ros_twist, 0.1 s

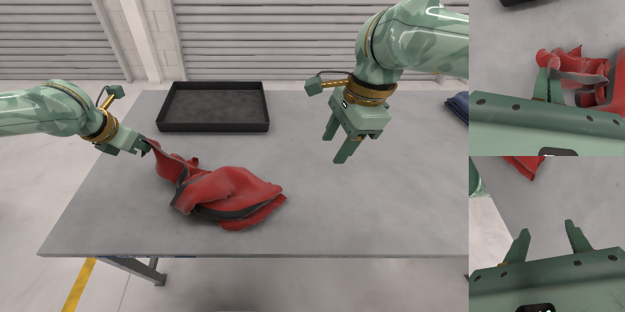R 464 -220 990, 0 -1 -100, 100 1 0, 60. L 531 243 920, 43 -21 -88, -47 -88 -2, 2. Base. Head 0 49. Camera 184 0 1279, 66 0 -75, 0 -100 0

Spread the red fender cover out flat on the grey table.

right_twist: {linear: {x: 0.000, y: 0.000, z: 0.000}, angular: {x: 0.00, y: 0.00, z: 0.00}}
right_gripper: {position: 0.060}
left_twist: {linear: {x: -0.014, y: -0.023, z: 0.097}, angular: {x: 0.23, y: 0.24, z: -0.48}}
left_gripper: {position: 0.000}
cmd_vel: {linear: {x: 0.000, y: 0.000}, angular: {z: 0.00}}
head: {pan: 0.00, tilt: 0.00}
